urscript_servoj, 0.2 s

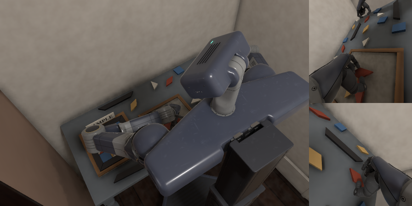R joints 88 50 -75 77 65 -59 -29, 473 -486 31, 0 0 -100, 99 13 0, 23, tips 16 20 107, 16 74 108, 6 43 74, -10 40 66, -21 39 60. L joints 28 63 -114 115 25 -58 60, 332 -43 44, -2 -2 -100, -68 73 0, 17, tips 17 -25 107, 17 -69 108, 6 -45 63, -10 -42 56, -22 -41 51. Torso joints 608. Base. Camera -238 335 1133, 54 -25 -81, -52 -85 -8
servoj([1.5295, 0.8766, -1.3104, 1.3362, 1.1334, -1.0291, -0.5107]) # right
rq_move(193) # right
set_thumb([0.016, 0.020, 0.107]) # right
set_index([0.016, 0.074, 0.108]) # right
set_middle([0.006, 0.043, 0.074]) # right
set_ring([-0.010, 0.040, 0.066]) # right
set_little([-0.021, 0.039, 0.060]) # right
servoj([0.4834, 1.1013, -1.9825, 2.0055, 0.4297, -1.0208, 1.0451]) # left
rq_move(209) # left
set_thumb([0.017, -0.025, 0.107]) # left
set_index([0.017, -0.069, 0.108]) # left
set_middle([0.006, -0.045, 0.063]) # left
set_ring([-0.010, -0.042, 0.056]) # left
set_little([-0.022, -0.041, 0.051]) # left
set_torso([0.608])
set_base([0.000, 0.000, 0.0000])

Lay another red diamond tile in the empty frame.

servoj([1.5288, 0.8760, -1.3108, 1.3356, 1.1324, -1.0283, -0.5103]) # right
rq_move(192) # right
servoj([0.4767, 1.0418, -2.0303, 2.0358, 0.3334, -1.0756, 1.1126]) # left
rq_move(250) # left
set_thumb([0.017, -0.033, 0.104]) # left
set_index([0.018, -0.062, 0.105]) # left
set_little([-0.021, -0.041, 0.051]) # left
